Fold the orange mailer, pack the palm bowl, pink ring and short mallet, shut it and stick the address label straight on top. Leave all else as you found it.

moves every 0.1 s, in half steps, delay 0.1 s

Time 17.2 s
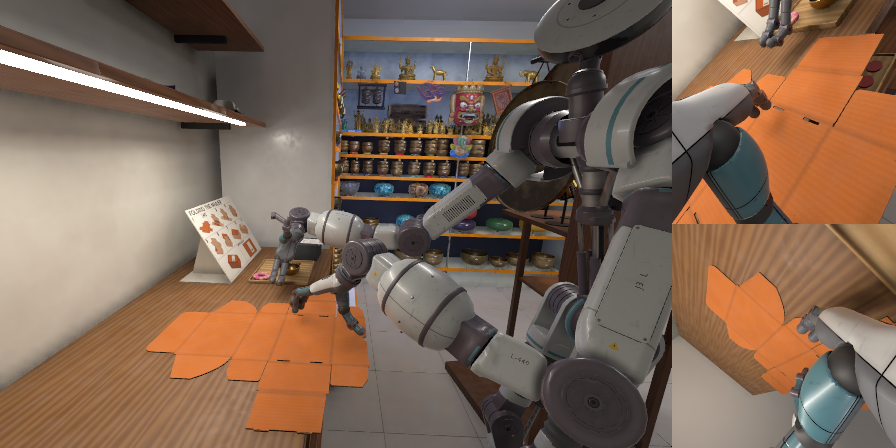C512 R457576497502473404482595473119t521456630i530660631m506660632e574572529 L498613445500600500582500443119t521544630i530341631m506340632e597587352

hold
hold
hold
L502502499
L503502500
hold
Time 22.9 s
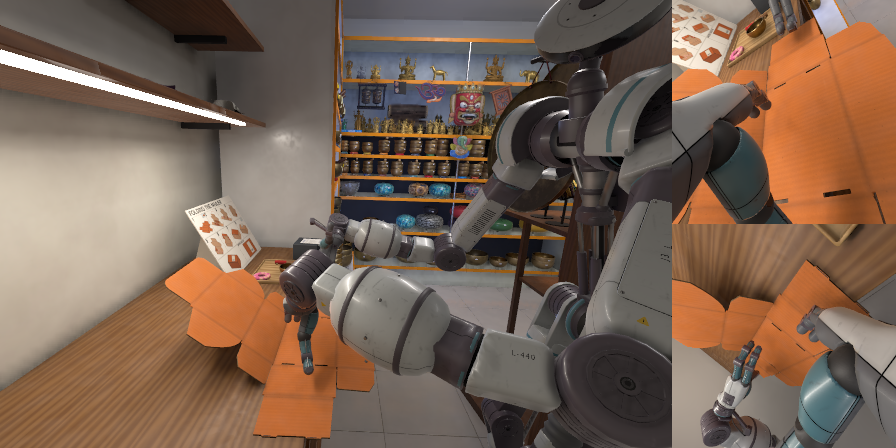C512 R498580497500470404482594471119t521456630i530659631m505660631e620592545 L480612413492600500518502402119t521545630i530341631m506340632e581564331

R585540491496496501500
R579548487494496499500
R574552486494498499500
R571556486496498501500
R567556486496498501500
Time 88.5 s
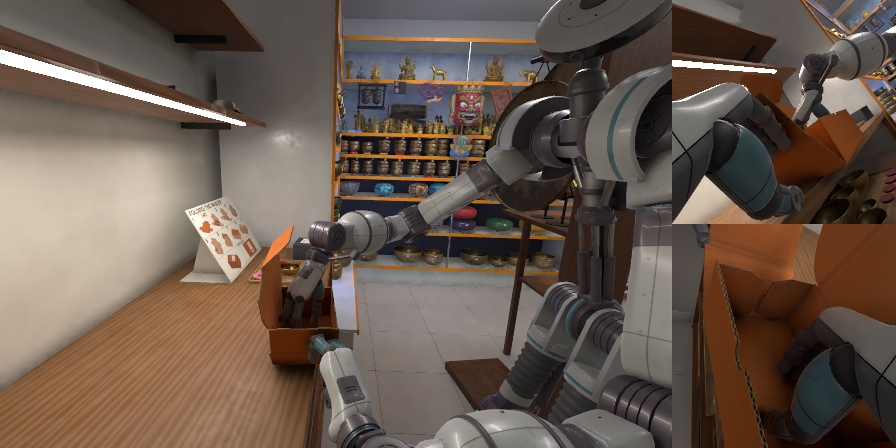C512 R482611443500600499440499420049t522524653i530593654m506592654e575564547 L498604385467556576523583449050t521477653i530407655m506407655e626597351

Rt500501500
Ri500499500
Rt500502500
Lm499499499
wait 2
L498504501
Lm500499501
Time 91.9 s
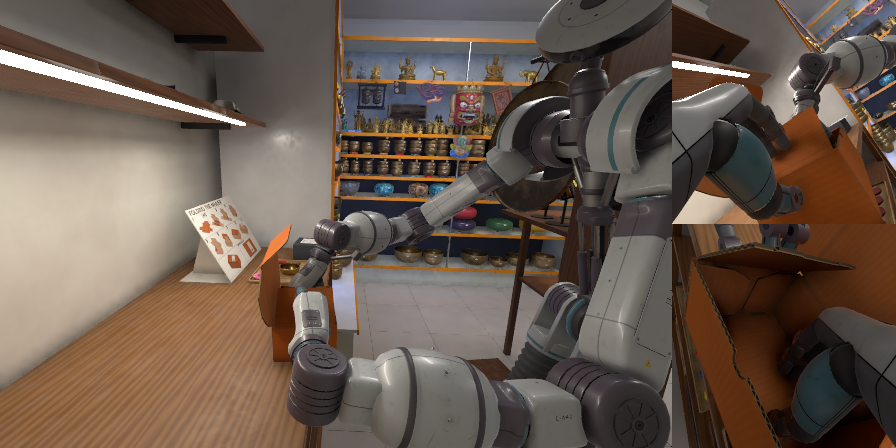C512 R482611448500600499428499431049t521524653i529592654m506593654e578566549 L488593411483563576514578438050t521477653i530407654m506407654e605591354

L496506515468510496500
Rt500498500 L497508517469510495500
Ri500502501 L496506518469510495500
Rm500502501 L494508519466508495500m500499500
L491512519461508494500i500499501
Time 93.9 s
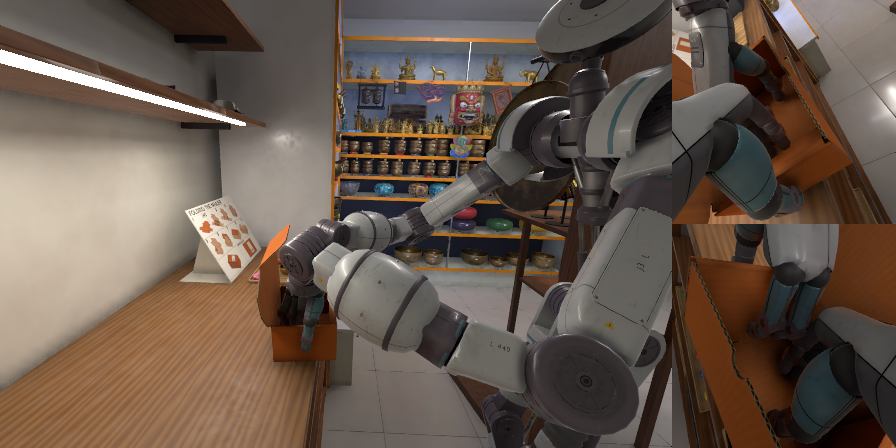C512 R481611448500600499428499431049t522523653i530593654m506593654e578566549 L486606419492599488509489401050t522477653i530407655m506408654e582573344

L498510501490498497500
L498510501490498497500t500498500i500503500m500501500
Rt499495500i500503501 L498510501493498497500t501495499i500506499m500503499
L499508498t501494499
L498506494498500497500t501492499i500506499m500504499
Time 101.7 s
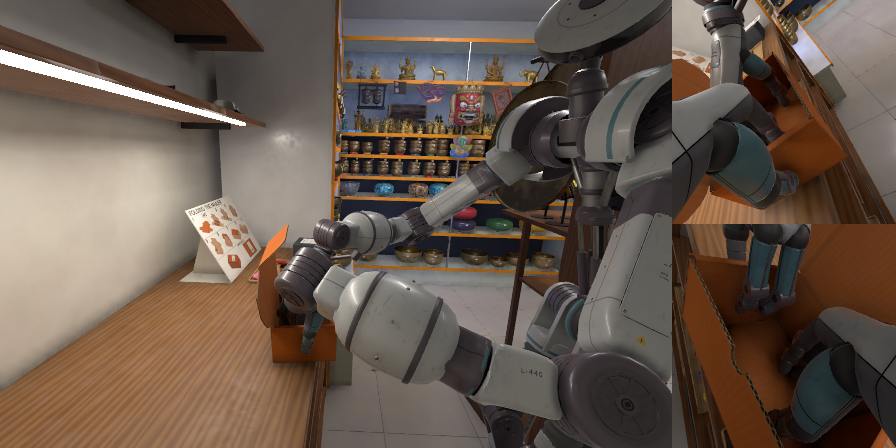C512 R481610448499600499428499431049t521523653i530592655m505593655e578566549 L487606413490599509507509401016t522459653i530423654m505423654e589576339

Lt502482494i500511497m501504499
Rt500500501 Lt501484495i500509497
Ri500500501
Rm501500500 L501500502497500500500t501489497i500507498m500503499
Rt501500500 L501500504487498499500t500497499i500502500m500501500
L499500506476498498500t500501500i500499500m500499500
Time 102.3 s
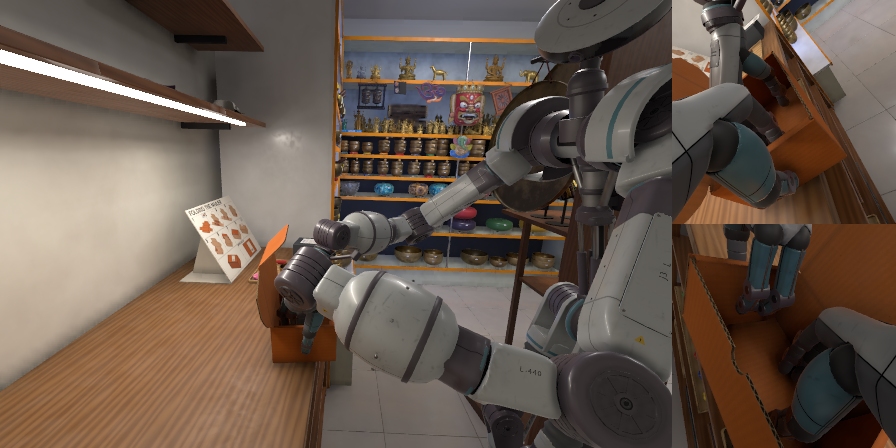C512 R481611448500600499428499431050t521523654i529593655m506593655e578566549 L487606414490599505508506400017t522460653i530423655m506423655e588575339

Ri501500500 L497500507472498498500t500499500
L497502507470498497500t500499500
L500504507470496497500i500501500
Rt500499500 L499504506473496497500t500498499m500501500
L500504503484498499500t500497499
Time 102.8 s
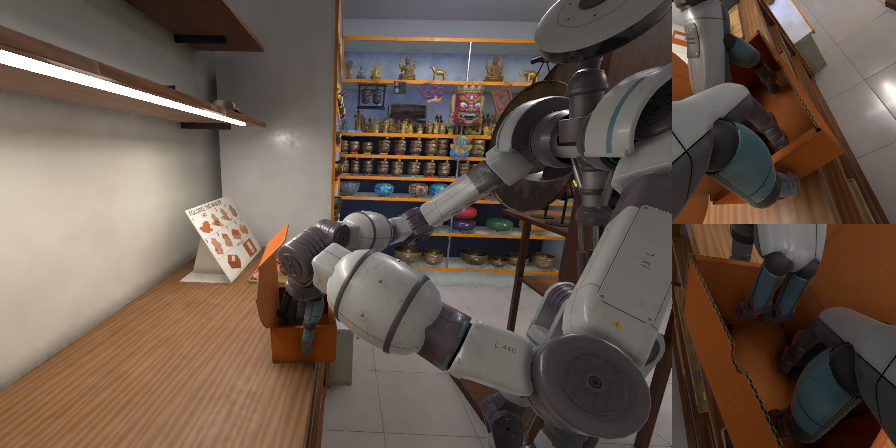C512 R481611448499600499428499431049t522523653i530593655m506593655e578566549 L487606414493598480510481402020t522462653i530421655m506422655e581571342

Lt500496499i500502500
Lt500495499
hold
Rt499499500 Li500504499m500502499
L500502500t500489497i500508497m500504498
Lt501481494i500513496m500507497
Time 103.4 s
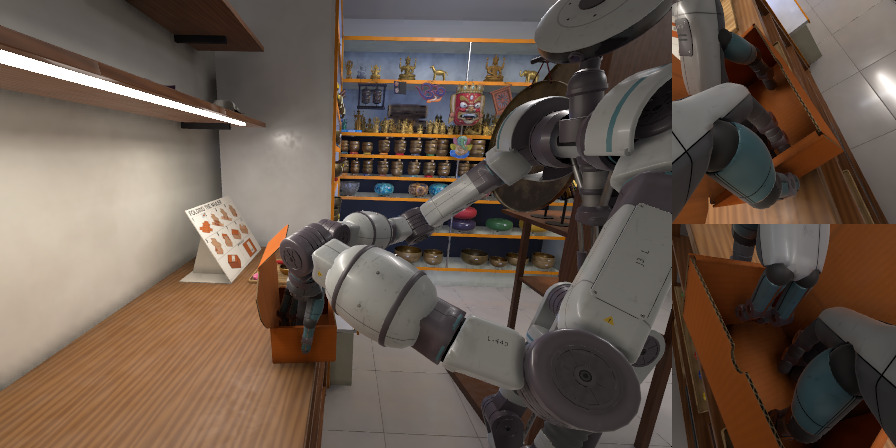C512 R481611448500600499428499431050t522523653i530593655m506593655e578566549 L487606414493597478510479403020t522462653i530422655m506422654e580571342

Ri500500499 Lt502475492i499516495m500508497
Lt502479493i499513496m500507498
Lt501484495i500509497m500504499
Rm499500500 Lt502485495i500509497m500503499
Rt501500500i500500501 Lt501492497i500506498
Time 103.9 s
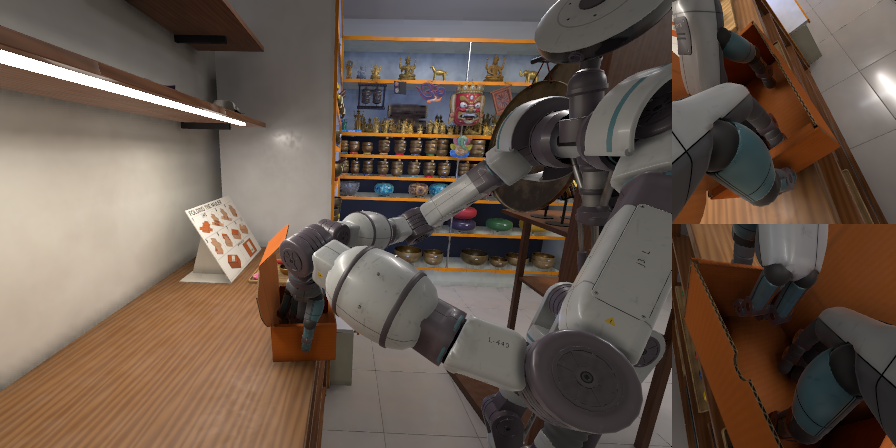C512 R481611448500600499428499431051t520522653i530593654m506593654e578566549 L487607414493597478510479403006t522454651i530428653m506427653e580571342

Lt501491497i500507498m500503499
Rt502501500
Rt501501500
Lt501490497i500508498m501503499
hold
Rt500501500i499501500 Lt501493498i500505498
Lt500498499i500501499m499501499
Lt500500499i500499500m499499500
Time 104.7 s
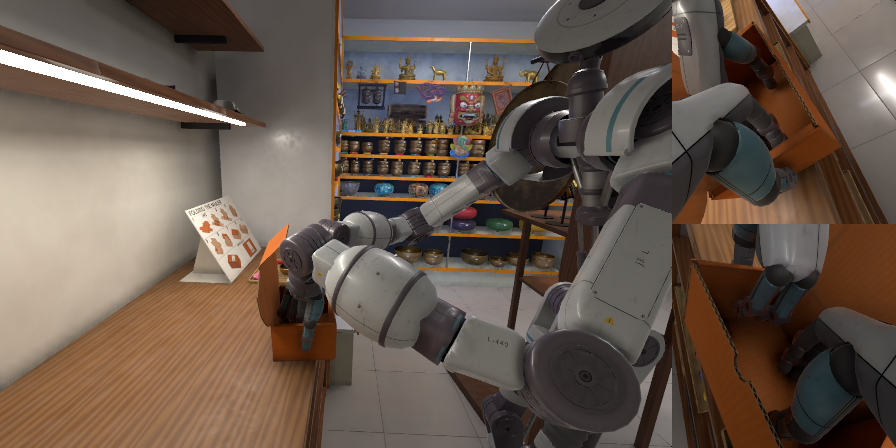C512 R481611448500600499428499431050t521522653i530593655m505593654e578566549 L487607414493597478510479403007t522455651i530427653m506427653e580571342

Lt500501500
Ri500501500 Li500499500m500499500
Lt500501500i500499500m500498500
Rt501501500 Lt500502500i500498500m500497500
Li500498500m500498500
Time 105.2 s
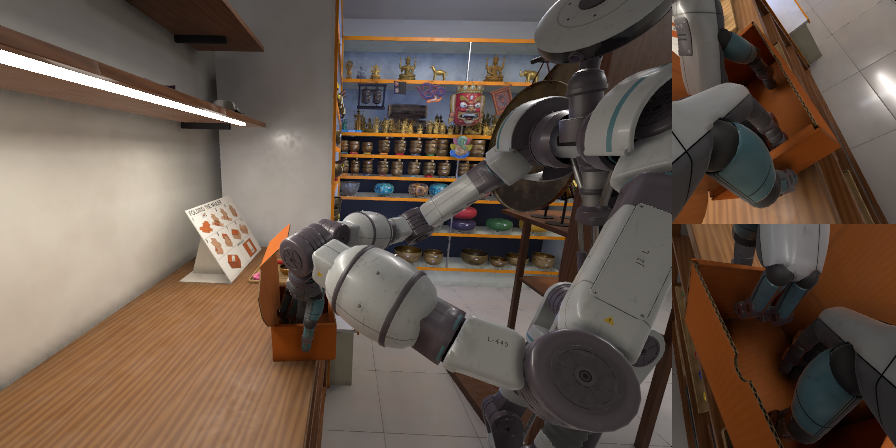C512 R481611448500600499428499431050t521523653i529593655m505593654e578566549 L487607414493597478510479403012t522457651i530425654m505425653e580571342

Rm501501500 Lt500501500
Ri501500500 Lt500503501i500498500m500498501
Rt500501500 Lt500504501i500498500m500497501
L500498500508502501500t500504502i500497501
L500496500518502501500t500503501
L500496500523502501500t500502501
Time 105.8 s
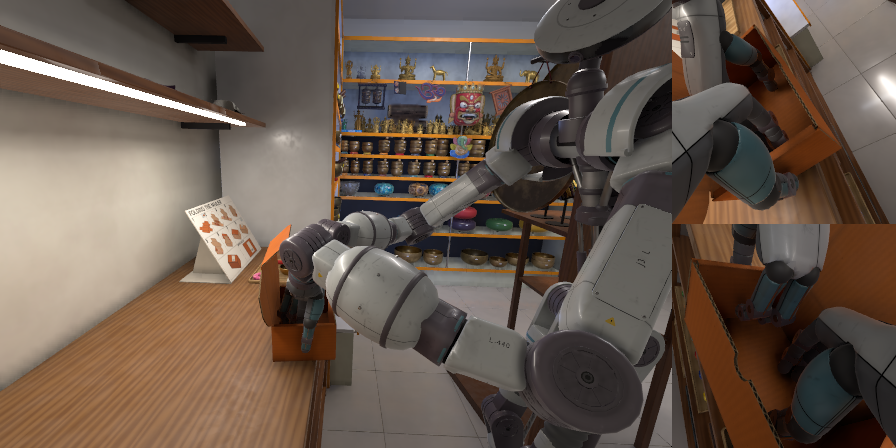C512 R481611448500600499428499431050t522523653i530593655m506593655e578566549 L487606415492598484509484402021t522462653i530421655m505421654e582571341

Rm499500500 L499496498520502500500
Lt500501500
L500500500
L500500503501500502500
Ri499500500
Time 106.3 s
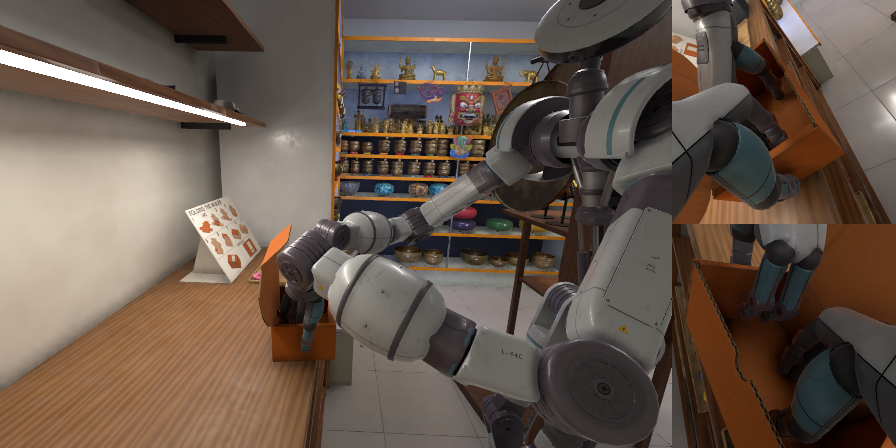C512 R481611448500600499428499431049t521523653i530593655m506593655e578566549 L487606415492599493509494401023t521463653i530420655m505421654e584573340

L500502500500500500500
L499500498t500502500i499498500m500498500
L497494500496498498500t500506500i499495500m500494500
L496486498494498495500t500509500i500491500m500491500
Rt500499500 L496468495497498492500t500511500i500490500m500489500
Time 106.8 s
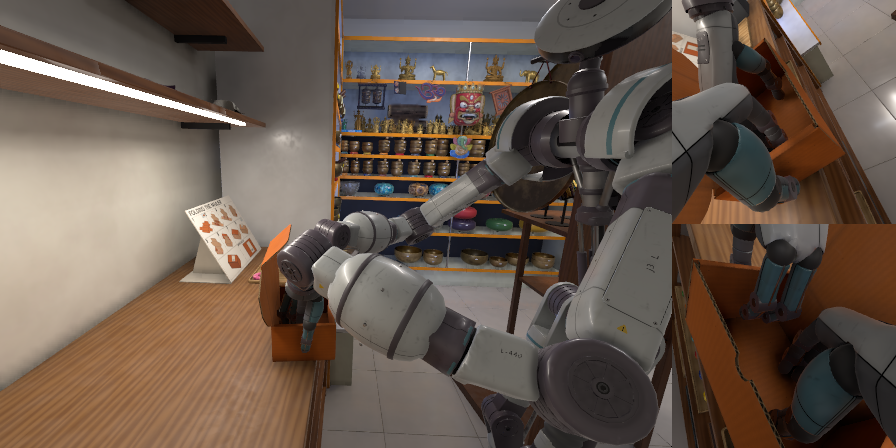C512 R481611448500600499428499431049t521524653i529593655m506593655e578566549 L486604415493599491509491401033t521469653i530415655m505415654e582572341

Ri500499500 L497452490504498492500i500492500m501492500
L497436485510500493500t500505500i500495500
L498436480511502492500m500498500
Ri501500500 L498452470510500493500
L496474464509500496500
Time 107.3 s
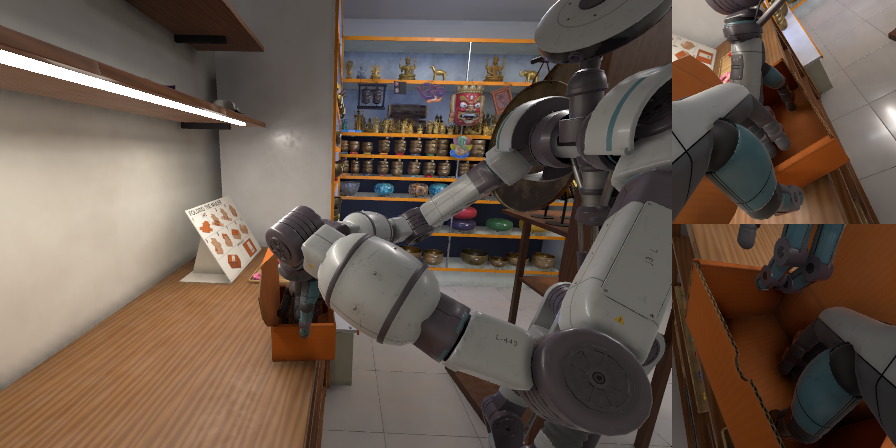C512 R481611448500600499428499431049t521523653i530593655m506593655e578566549 L486590411499600497509497400050t521477653i530407655m506407654e579567338

L496496468
L498510480
L499520491
Rm501500500 L499522498
L500524500
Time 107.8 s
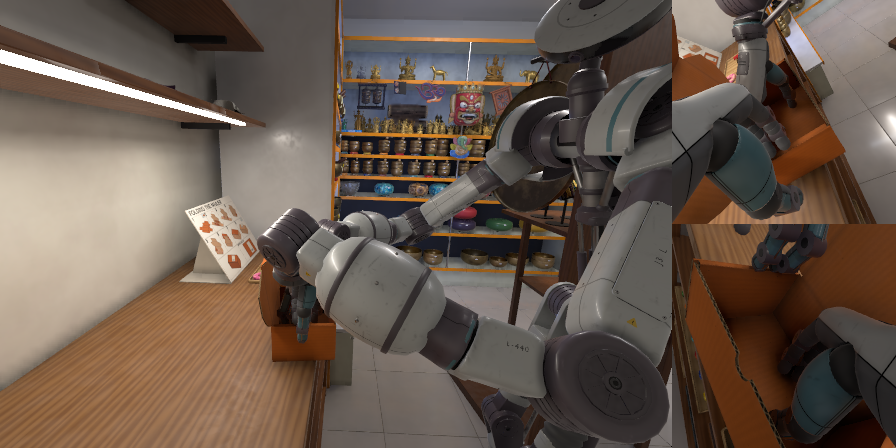C512 R481611448500600499428499431049t521523653i530593655m506593655e578566549 L485591406500600500509500400049t521477653i530407655m506408653e581567336

L499528498m500499501
L500528497
Rt501499500m499500500 Lm500498502
Li500498500m500498503
Ri499500500 Lm500497504
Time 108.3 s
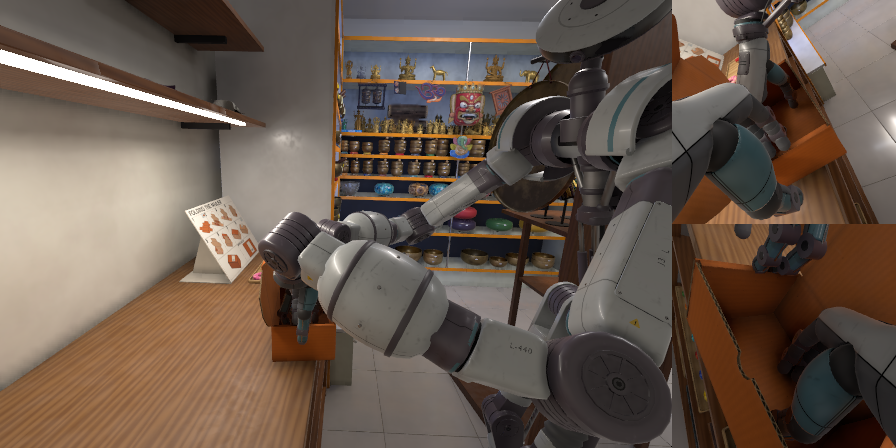C512 R482611448500600499428499431050t521523653i530593654m506593655e578566549 L485592407499600502509502400049t521477653i530408654m506408652e581568336

Rt501499500i499501500 L499518496496500498500
L501496484504498499500i500497501
L499476468517496500500i500499501m500496504e519508486
L487468441532490504500e538516480
Rm501501500 L474472417546482509500i500501500m500501499e552522480
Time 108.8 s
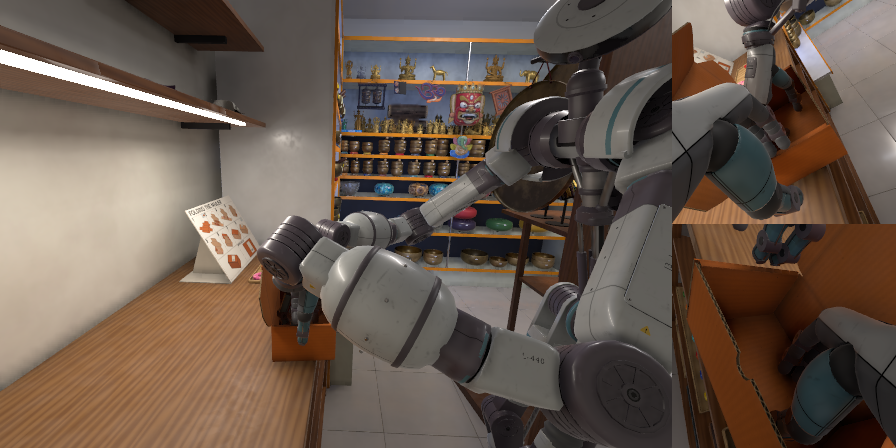C512 R481611448500600499428499431050t522522653i529592654m505593654e578566549 L485588401497599516512516402052t521477653i530406655m506404657e586570334

L468486402553476511500m500502498e559528487
L464494403555476512500m500502498
Rt500501500 L453502418554478513500
Rm499500500 L441514442552480514500
L426526477551482515500
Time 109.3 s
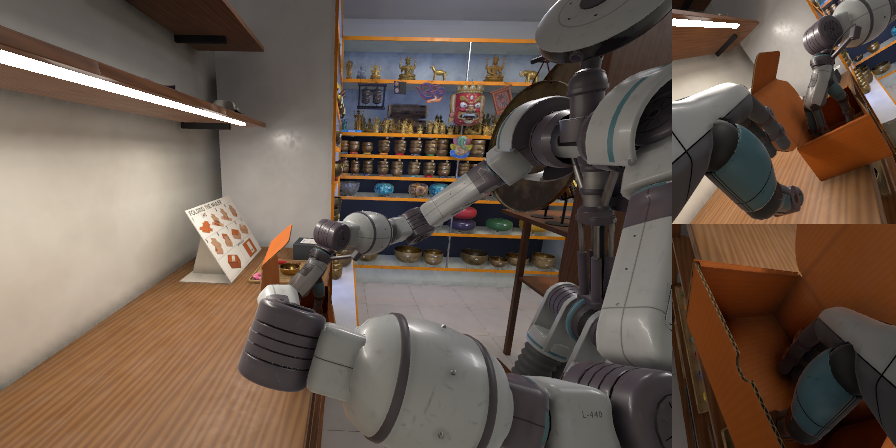C512 R481611448499600499428499431051t522522653i529593654m506594654e578566549 L473585381480580557525561425050t521477653i530407655m506407655e595577336

L422532512546484516500
Rt499500500 L446526549531490512500
L483512569515494507500
L526498550
L558492525498496501500
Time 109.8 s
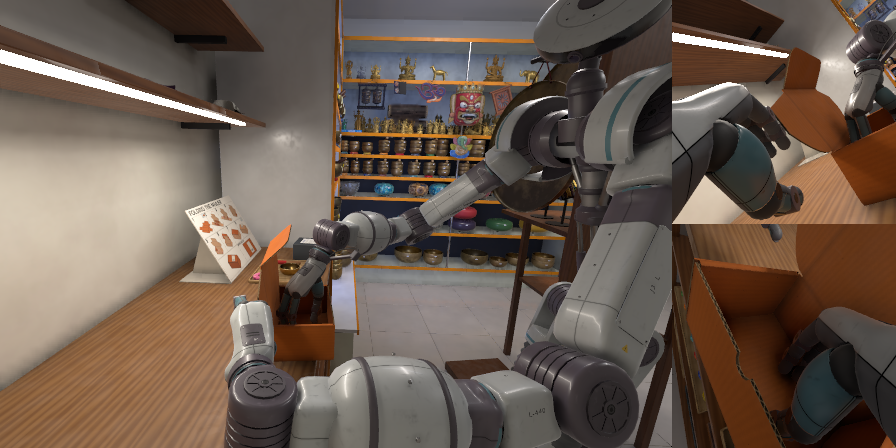C512 R481611448499600499428499431050t521523653i529593654m505593654e578566549 L464588391469562573525579443050t521477653i530407655m506407655e592583351

Ri501500500 L571486513497494500500
R502502499 L571482523496492498500i500500499
L563476539495488496500
Rm501500500 L550474552492484496500
L539472563491480494500
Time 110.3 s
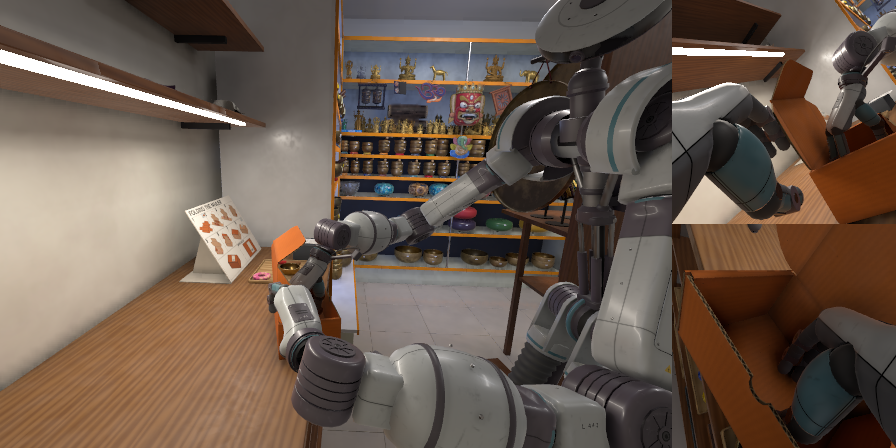C512 R481610448499600499428498431050t521523653i530592654m506593654e579566549 L480583398464566566532575442049t521477653i529408654m506407655e612592349

L525472568491478494500
Ri500501501m500501500 L510480575494476495500
L495490575496478498500i501496501
Ri500502501m499501500 L484498566500482500500
L483502542i501496501
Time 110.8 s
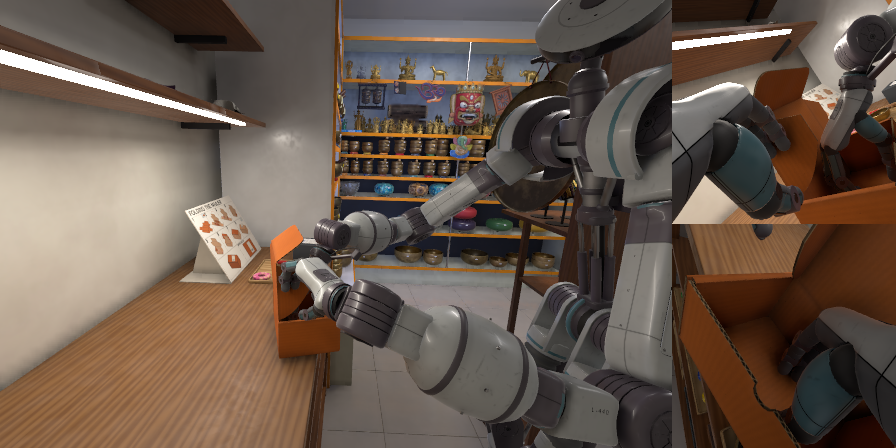C512 R481610448499600499428498431050t521523653i530592655m506593654e579566549 L482579415455571554546570446049t521477653i530407654m505408654e619596355

L498504484501508502500
Ri500501500 L512508427502522503500
L500522398506530505500
L486532396512532506500i500501500
L490528401512526506500
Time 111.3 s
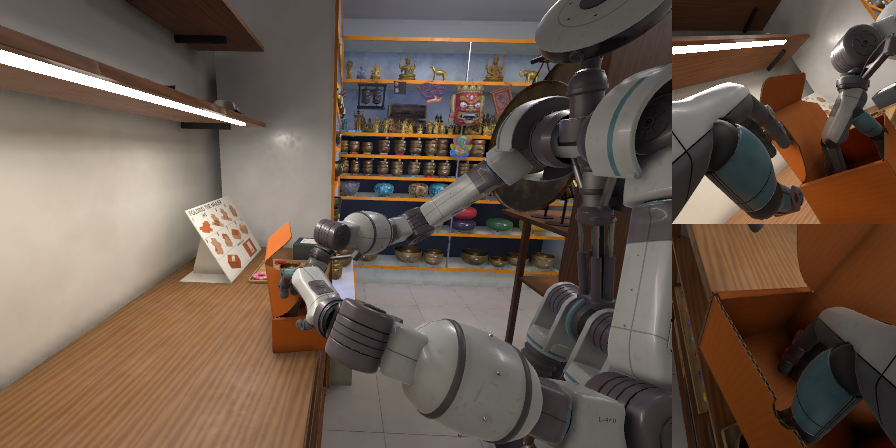C512 R481611448499600499428499431050t521522653i530593655m506593654e579566549 L482582401463567564534574442051t521477653i531405655m506407654e615592348

L513518412505516504500i499502500
L545512440492504496500
Ri500500499 L570508467483496490500
L580506484479494488500
L572504487479494488500
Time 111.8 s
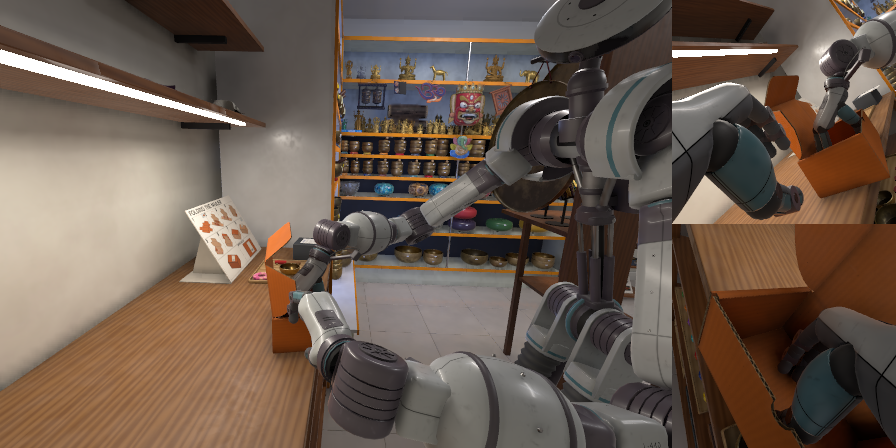C512 R481611448500600499428499431050t521523653i530593654m506593654e579566549 L494585387467572561534569436050t521477653i530407655m506407654e624590337

L543502494487496492500
L515502497
Ri500500501
L497502500
hold
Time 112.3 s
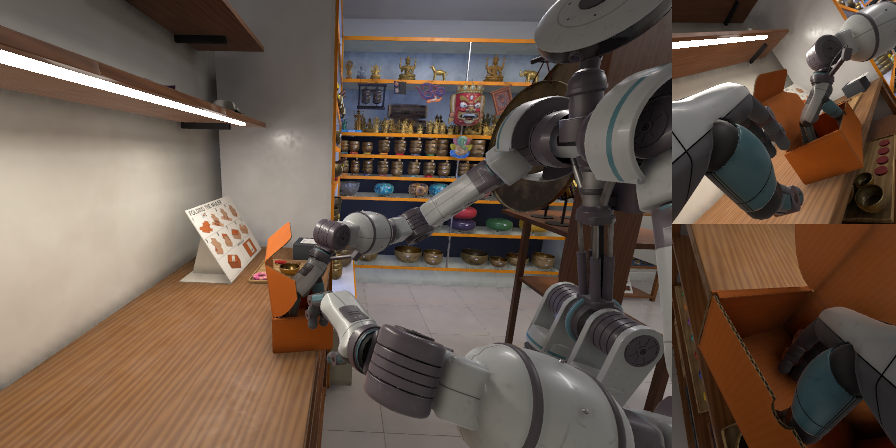C512 R481611448500600499428499431050t521522653i530593655m506593654e578566549 L499586386469577556538564433050t521477653i530407655m506407654e630589333

hold
R496500501500502500500 L493496517490498493500e484494495
R490498503500504500500 L478488545474494482500
R480498507500508500500 L467480563462490475500
R471500511500514500500 L465480567460488475500
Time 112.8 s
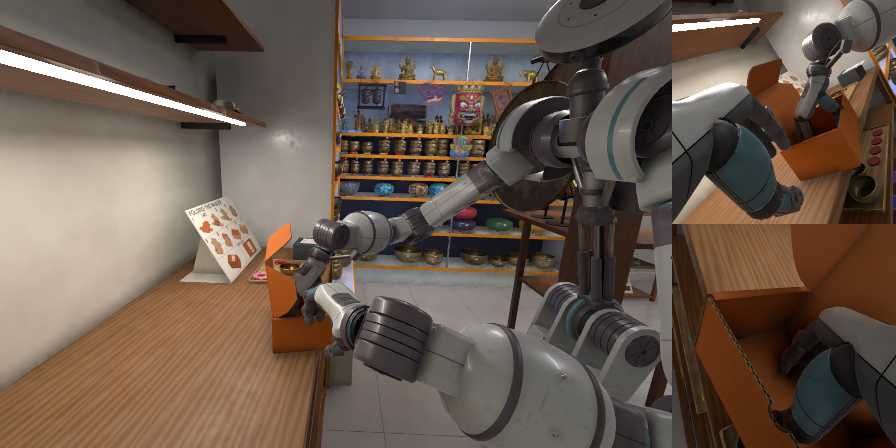C512 R479610448499600499426499433050t521522653i530593655m506593654e578566548 L496584393476587542546549426050t521477653i530407655m506407654e621585329

R467502512500516500500 L466482569460488475500
R467500512500516500500 L466482569461490474500
R467500512500514500500 L465482567460490472500e379462534
R467500512500514500500 L465484567458488473500
R475500510501512502500 L474486553469490481500
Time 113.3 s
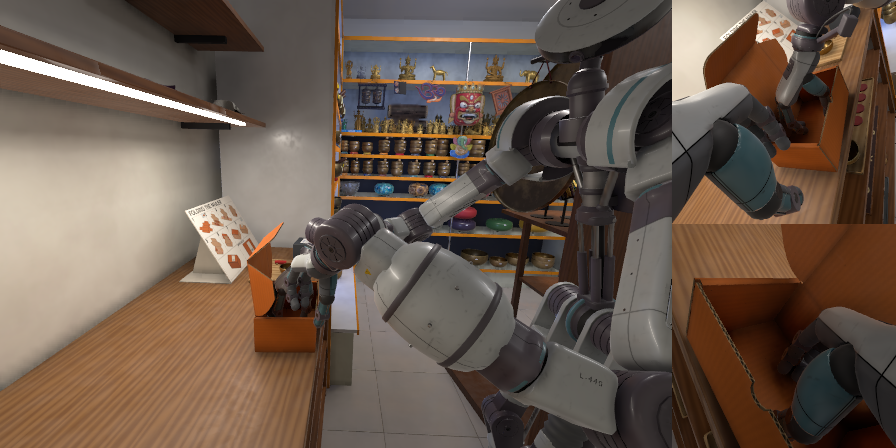C512 R471610451500600499417500444050t521522653i530593655m506593654e576566545 L488581409497600507561507421050t521477653i530407655m506407654e592574334

L487490527
R500500500 L500498503497500500500
hold
hold
hold
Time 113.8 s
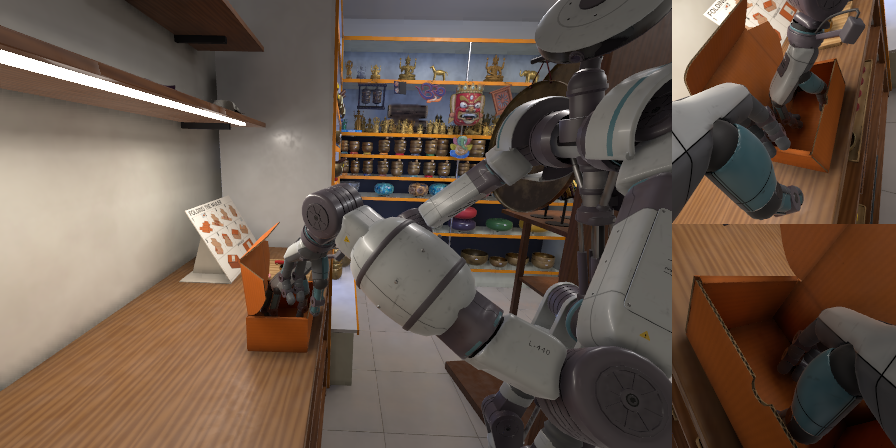C512 R469610452499600500416499446050t521522653i530593655m506593654e575566544 L486579411500600500562500422050t521477653i530407655m506407654e587572336

hold
R498502501 L497502502
R498500501
hold
hold
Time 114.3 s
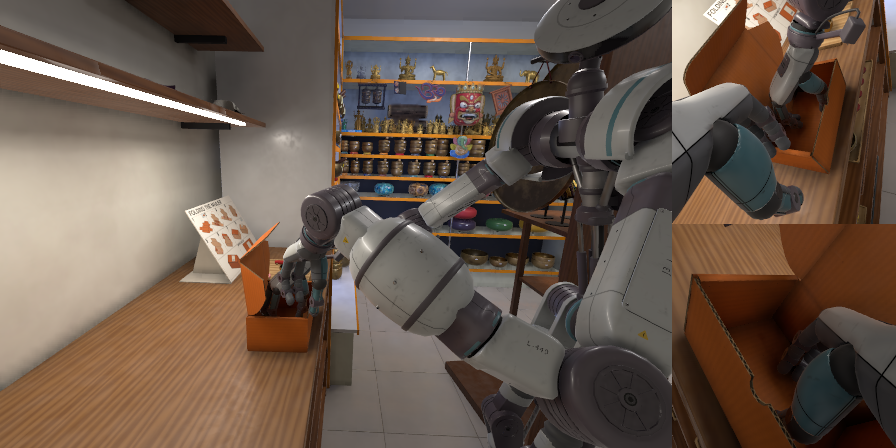C512 R469610452499600500416499446050t521522653i530593655m506593654e575566544 L486580412500600500562500422050t521477653i530407655m506407654e586572337

hold
R501482502500494500500
R501464502500484500500
R499456506499474498500
R502462506499468498500
R507456510499468498500
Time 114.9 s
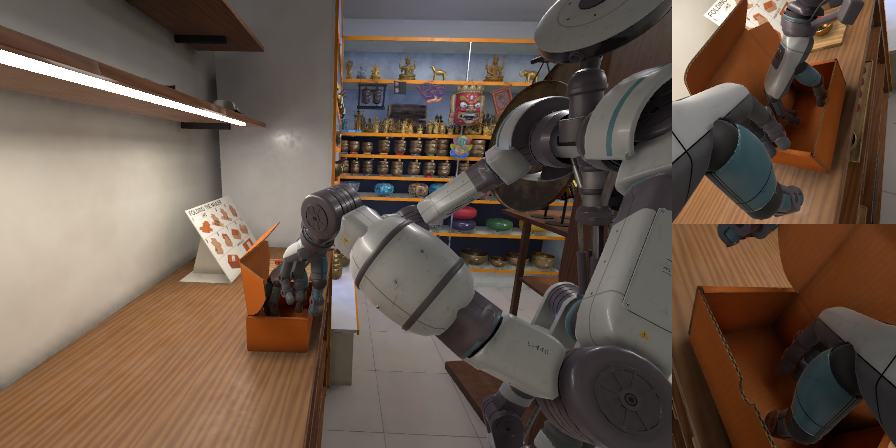C512 R469604453499600500424499435050t521522653i530593655m506593654e572561548 L486580412500600500562500422050t521477653i530407655m506407654e586572337

R515442514499474498500 L499502508
R526424528499486498500 L486508542
R535414539499494498500 L476518582500498500500
R535424561497490500500 L468524605
R526444580493482500500 L465528605
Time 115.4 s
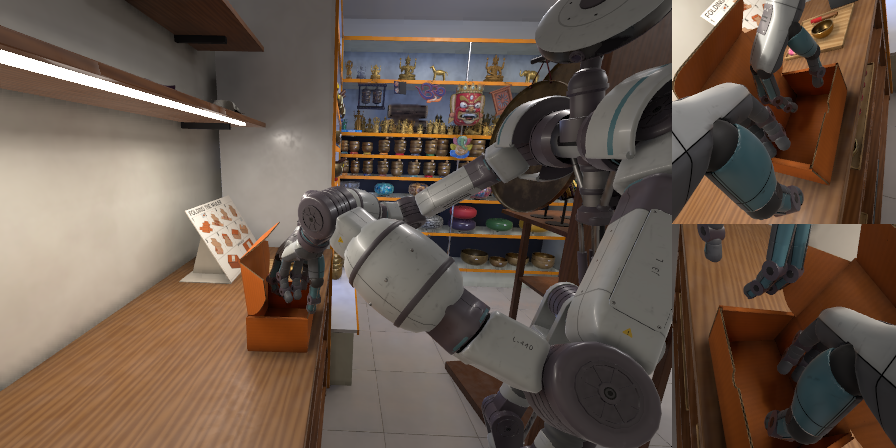C512 R475586459499600499435498424050t521522653i530593655m506593654e573553559 L483583422501600500563500422050t521477653i530407655m506407654e581573346

R513468599488470504500 L460546588500498500500
R504488608482458506500 L458564568
R499498614480450507500 L458584545
R492500615479452508500 L461590528
R481500603476464508500 L471578514
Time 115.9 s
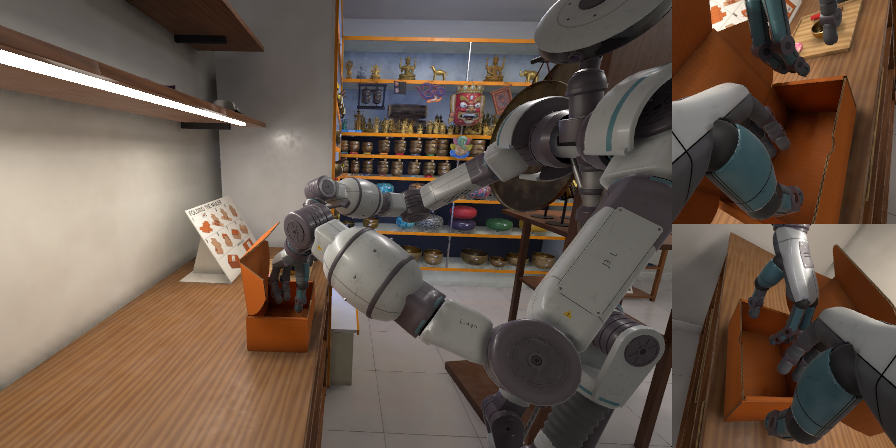C512 R477579485494599486464485408050t521522653i530593655m506593654e583549573 L473598441502600500563499423050t521477653i530407655m506407654e576576361

R470502588470480507500 L479558505
R458500575467492506500 L484546499
R452502567467500506500 L487540499
R449504562466504507500 L487538499
R451504558469504508500 L487536499
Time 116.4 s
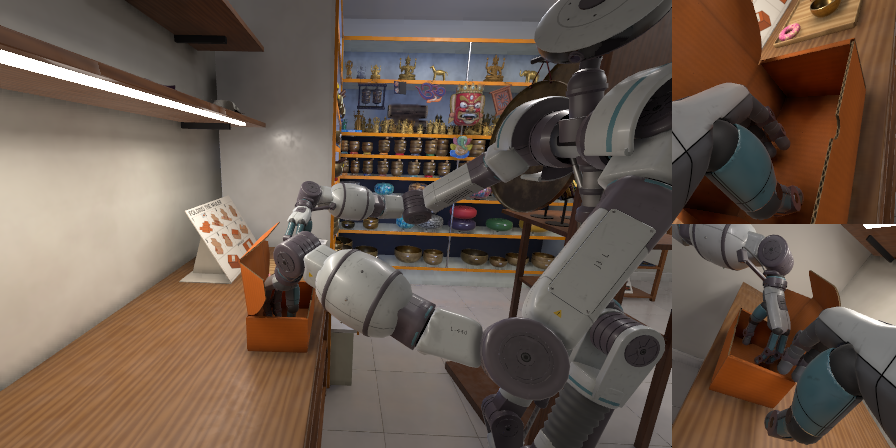C512 R468579505490590458478457412050t521522653i530593655m506593654e584553570 L468612442501600500563499423050t521477653i530407655m506407654e576577364

R467504536481502504500 L493522500
R485504513494502502500 L497520500
hold
R497502500 Lt499498500
R490502500498500501500 L499520498t499497500i501498500
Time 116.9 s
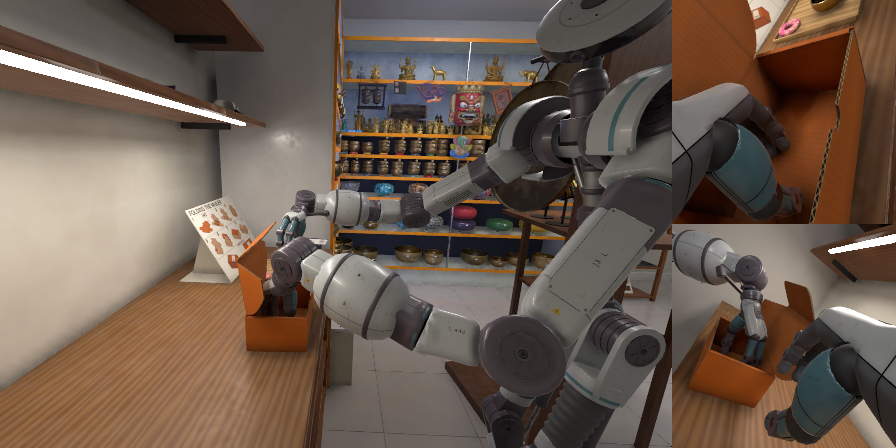C512 R462579511486584448478446419050t521522653i530593655m506593654e582554567 L467613442501600500563500423051t522479653i530408655m506407654e576577365

R456516500488500504500 Lm500499500
R420532499475500506500
R411538486467504509500 Lt499497500
R418530476464508511500 Li500498500
R435522465468510511500 Lt499496500
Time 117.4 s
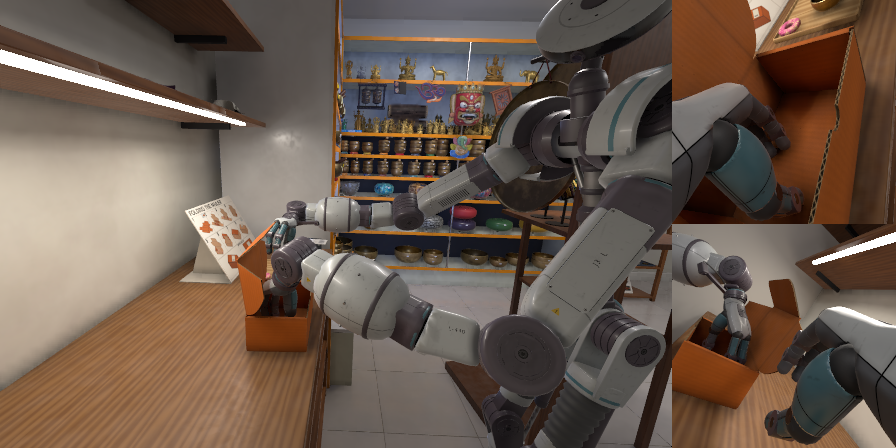C512 R448584509482572433480431431050t521522653i530593655m506593654e567553549 L466613442501600500563499423051t522479653i530408654m506407654e576577365

R464512444480508507500e478506452 Lt498496500
R497506435492504503500e522538489 Li500498501
R535500457e563560526 Lt498496500
R560494484500504500500 Lt498495500
R570486491503508500500
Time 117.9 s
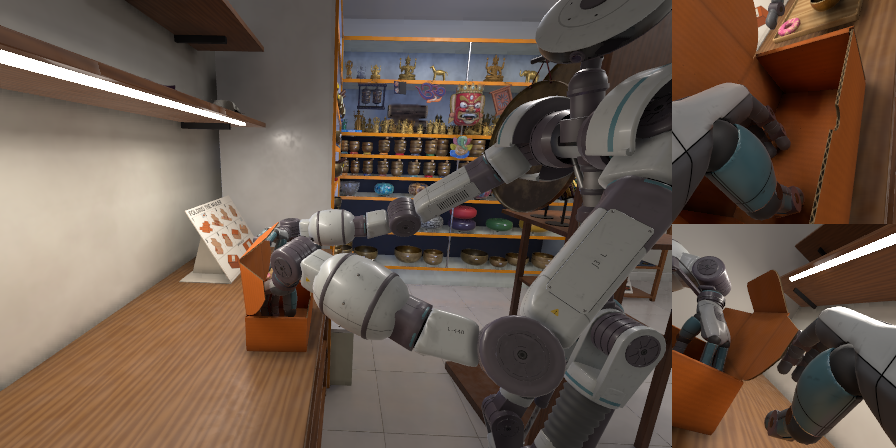C512 R447586498476562426480422441050t521522653i530593655m506593654e573562548 L467613442501600500563499423051t522478653i530407655m506407654e575577365

R569482479504510499500
R562476463506512498500
R552472450508516497500i500501499
R541472438509520496500e565514542 Lt498495499m499498500
R528474430508522494500i500503500e549504536 Li500497500
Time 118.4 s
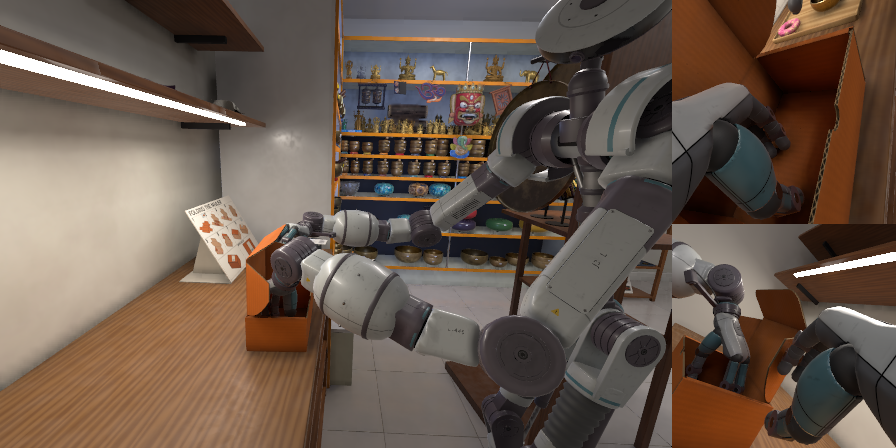C512 R463580490469568434471427439049t521522653i529591654m506593654e595571561 L467613442501600500563499423050t522478654i530407655m506408654e576577365

R514482423505524496500e530504520
R500494426502522499500i501503501e515508504 Lm499498501
R492500441500516500500 Lt498495500
R488502474498506501500 Li500498501m500499501
R494506532497490502500i500499500
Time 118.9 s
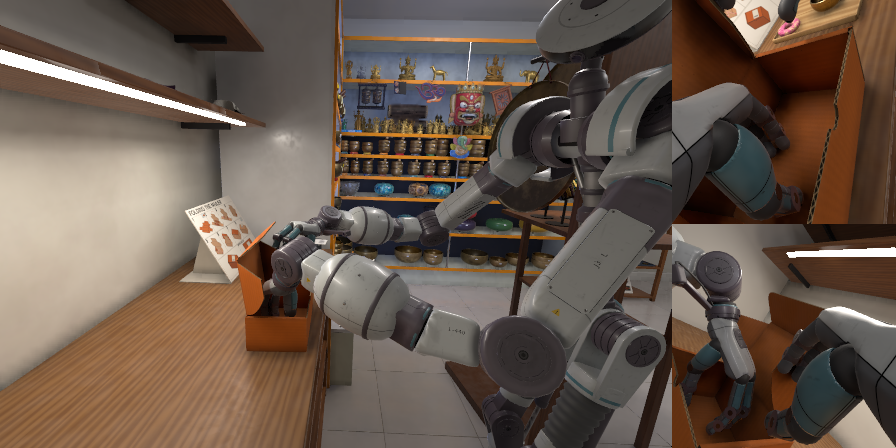C512 R465576474460571443458430442051t521522653i530594655m505592654e598572563 L467613442501600500563499423051t521477653i530406654m505407655e576577365

R496514580495474504500
R480528601491468504500 Lm500499500
R469534597488468504500
R483528589491478501500 Lt499495499i501499500
R510512572500490497500e499478526 Lt499495499
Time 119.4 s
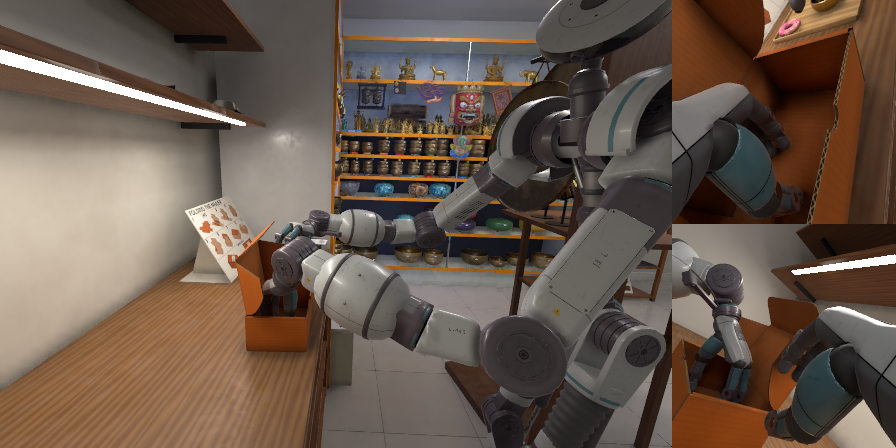C512 R462581493470565430474424440050t521522653i530593655m506593654e592571558 L467613442501600500563500423051t521477654i530407655m506406655e576577364

R536498533517504490500e540478562
R550484491529514486500e557472582
R555484467534520483500e556460588
R555484463534522483500 Li500499500
R553482464534520483500 Lm500501500
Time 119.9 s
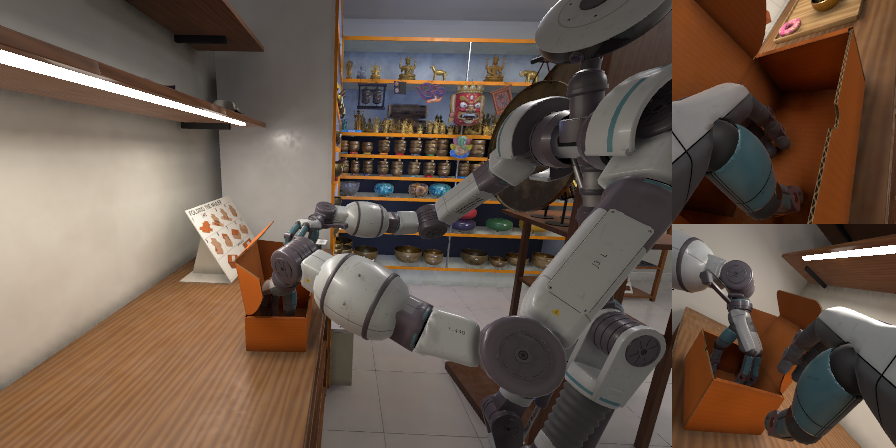C512 R473580497473580447461441430050t521522653i530593655m506593654e603561577 L466613442501600500563500423050t521476653i530406655m506406655e576577364

R548484470528518484500 Lt499497500
R528492484516510491500
R508500494
hold
R494500502500500500500
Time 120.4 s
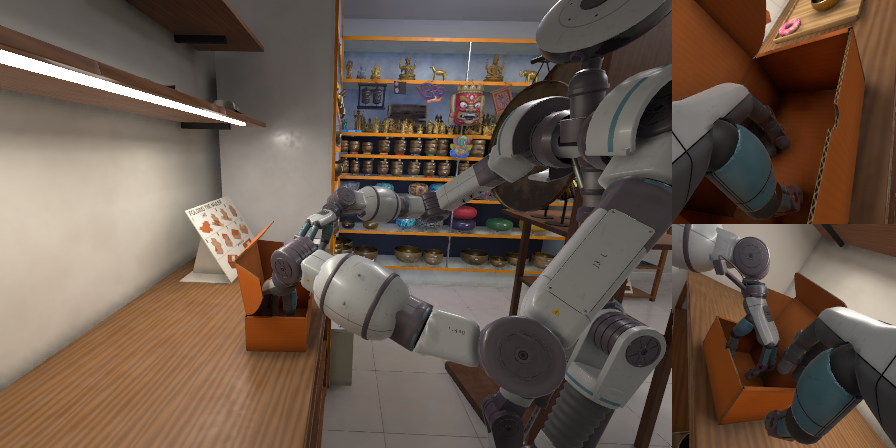C512 R482577492476590464450456425050t521522653i530593655m506593654e605553585 L466613442501600500563500423050t521476653i530406654m506406655e576577365

R496502501 Lm500501500
R497502500 Lt499497500
R494504505500504497500t500498500i500502500m500503500 L502510499
R481508519503516493500t500494500i500506500m500506500 L507482500500498500500i500500501
R474514532505528489500t500491500i500509500m500509500 L514448499t500498500
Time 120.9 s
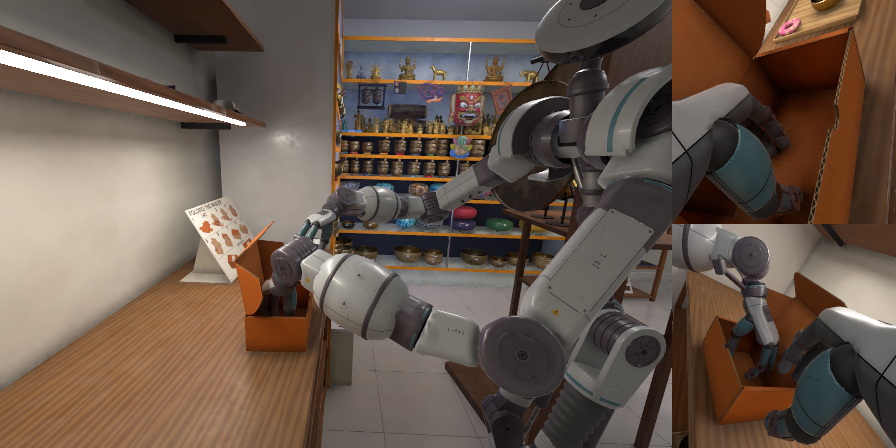C512 R481578493476590465447457426052t521522653i530594655m506595654e604553586 L467613442501600500563499423049t520475653i530406655m506407655e576577364

R471512538506534488500t500489500i500511500m500510500 L523410498501498502500t501501500i500501500
R473512537506536488500t500491500i500509500m500509500 L536398489t501503500
R473516537508536487500 L544406473e505490469
R471518536508536487500 L545420457500498500500
R467518536508536487500 L548442440505498504500
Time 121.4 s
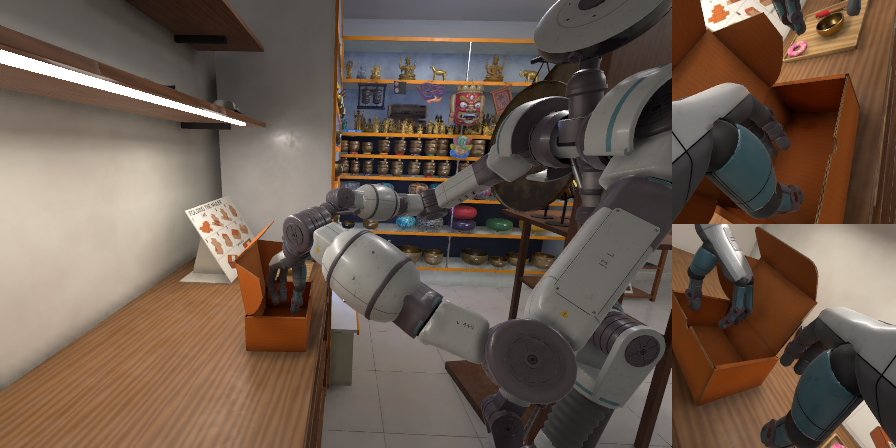C512 R474581503478595476423468444078t521509653i530607655m506607654e603550586 L474590439499600500565501424049t521477653i530407655m506407655e577575356

R468520538508536487500e485504489 L552464428510498507500
R471516538508536487500 L556480420514496509500
R471514538508534487500 L557486419515496511500
R468516538508534487500 L559492418515496511500
R468518538508536487500 L556492417514496512500
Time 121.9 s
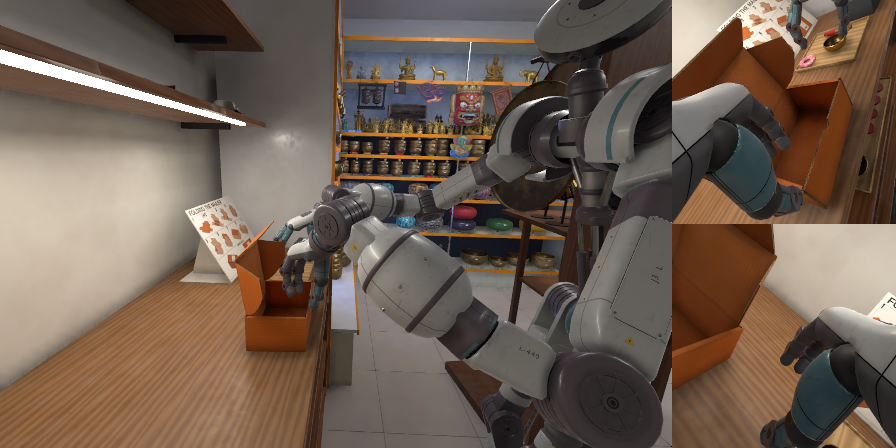C512 R466585513485598487407481469078t521509653i530608655m506608654e598552582 L488582420490599510566515427050t521477653i530407655m506407654e597580338

R468518538508536487500 L556492417514496512500e603512438
R468516538509536489500 L557492419517496513500
R468516541509536489500 L557492419517496513500
R470518537508534487500 L556490417515496514500
R468516538509534486500 L556492417514496512500e611494456
